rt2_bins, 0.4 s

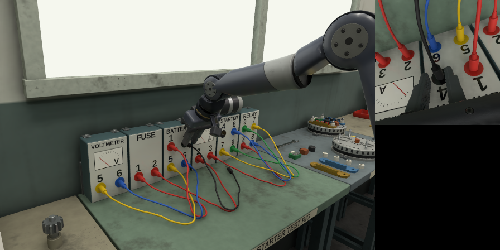R 669 158 127, 53 10 -84, -18 98 -1, 24. Base. Camera -78 557 423, 85 -44 -28, -45 -89 3

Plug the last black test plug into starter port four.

0 108 73 137 129 127 98 199 128 128 128
